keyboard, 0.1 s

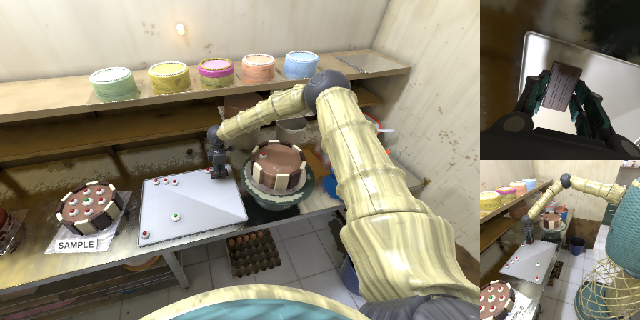R -107 769 728, -4 100 0, 25 1 -97, 46. Base. Camera 1642, 0 69 73, 100 0 0

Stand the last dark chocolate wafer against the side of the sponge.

> d5 r16 s11 q2 l3 x6
